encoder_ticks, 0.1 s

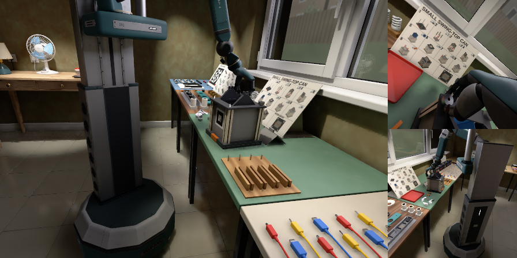R joints -51 62 102 -21 4, 401 451 902, -3 3 -100, 67 74 0, 14, tips 11 30 123, 24 63 125, 6 57 123. Torso joints 829. Base. Camera 959 -397 1095, -68 64 -36, 67 74 5
1466,2752,3211,1805,2097,14,11,30,123,24,63,125,6,57,123,829,0,0,2048

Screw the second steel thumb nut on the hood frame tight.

1476,2758,3231,1752,2294,0,19,52,116,22,51,121,6,53,122,829,0,0,2048
